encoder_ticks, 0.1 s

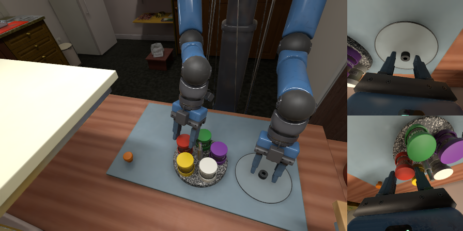R joints -17 20 88 -11 -91 33, 606 -101 95, 32 -10 -94, 30 95 0, 50. L joints -6 19 79 2 -78 -7, 623 150 34, 33 -8 -94, 22 97 0, 48. Torso joints 785. Base. Camera 920 16 553, -64 -29 -72, -31 94 -10
1855,2280,3046,1921,1007,2419,50,1980,2262,2947,2075,1159,1968,48,785,0,0,2048

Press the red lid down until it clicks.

1855,2278,3036,1921,1018,2422,63,1980,2262,2944,2075,1162,1968,14,785,0,0,2048
